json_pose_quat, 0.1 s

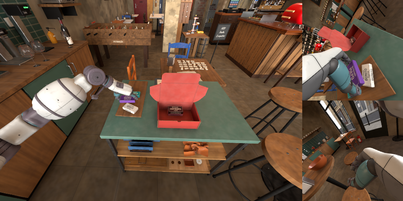R 454 -590 1192, 60 -63 -50, -78 -60 -17, 30, tips 21 33 153, 30 83 155, 6 83 154. L 710 310 921, 40 12 -91, -27 96 0, 63, tips 21 -3 154, 22 -118 155, 9 -55 80. Head 15 42. Camera 214 21 1404, 71 18 -68, 25 -97 0
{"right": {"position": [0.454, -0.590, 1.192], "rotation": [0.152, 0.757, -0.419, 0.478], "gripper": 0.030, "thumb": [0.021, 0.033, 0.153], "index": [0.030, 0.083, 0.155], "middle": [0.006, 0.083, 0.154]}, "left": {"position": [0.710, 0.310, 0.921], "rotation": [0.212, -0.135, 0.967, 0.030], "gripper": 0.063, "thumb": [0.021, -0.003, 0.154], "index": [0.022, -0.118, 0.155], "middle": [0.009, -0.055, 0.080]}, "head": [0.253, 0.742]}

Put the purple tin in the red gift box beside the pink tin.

{"right": {"thumb": [0.022, 0.033, 0.153]}, "left": {"position": [0.681, 0.269, 0.924], "rotation": [0.209, -0.124, 0.970, 0.027], "gripper": 0.048, "thumb": [0.021, -0.016, 0.154], "index": [0.022, -0.106, 0.157], "middle": [0.009, -0.056, 0.079]}}
